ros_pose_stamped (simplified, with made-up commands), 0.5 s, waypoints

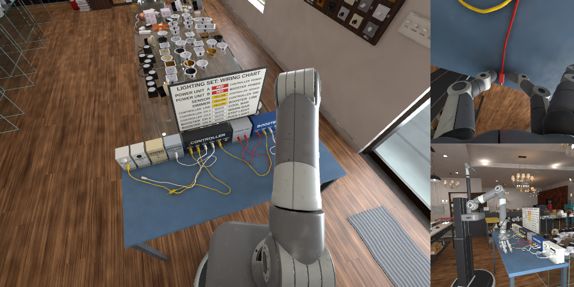R 461 -168 23, -5 0 -100, 62 -78 -3, 22, tips 0 -24 176, 30 125 157, 0 21 177, -30 125 157. Base. Head 5 54. Camera 12 163 970, 58 5 -81, 9 -100 0
pose: {position: {x: 0.4615, y: -0.1677, z: 0.0232}, orientation: {x: -0.943, y: -0.331, z: 0.023, w: 0.008}}
gripper: {position: 0.0219}
thumb: {thumb_x: 0.0000, thumb_y: -0.0242, thumb_z: 0.1756}
index: {index_x: 0.0303, index_y: 0.1251, index_z: 0.1567}
middle: {middle_x: 0.0000, middle_y: 0.0211, middle_z: 0.1772}
ring: {ring_x: -0.0303, ring_y: 0.1252, ring_z: 0.1566}
base: {forward: 0.0000, left: 0.0000, turn_left: 0.000}
head: {pan: 0.089, tilt: 0.943}

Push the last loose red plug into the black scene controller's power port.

pose: {position: {x: 0.4615, y: -0.1668, z: 0.0223}, orientation: {x: -0.943, y: -0.332, z: 0.023, w: 0.009}}
gripper: {position: 0.0129}
thumb: {thumb_x: 0.0000, thumb_y: -0.0188, thumb_z: 0.1756}
index: {index_x: 0.0303, index_y: 0.1257, index_z: 0.1559}
middle: {middle_x: 0.0000, middle_y: 0.0173, middle_z: 0.1779}
ring: {ring_x: -0.0303, ring_y: 0.1251, ring_z: 0.1567}
